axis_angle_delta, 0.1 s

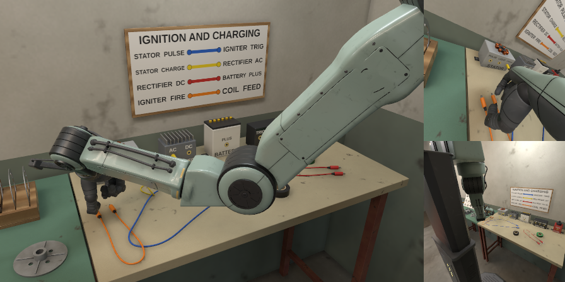R 592 376 39, 6 2 -100, 78 -63 3, 15, tips 22 33 128, 23 81 130, 8 52 89, -13 48 79. Base. Camera -187 502 562, 79 -45 -42, -49 -87 1

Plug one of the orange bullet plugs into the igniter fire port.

position: 0.1 0.1 -0.3; gripper: 1.5; thumb: 0.0 0.0 0.0; index: 0.0 0.0 0.0; middle: 0.0 0.0 0.0; ring: 0.0 0.0 0.0
base: 0.0 0.0 0.0
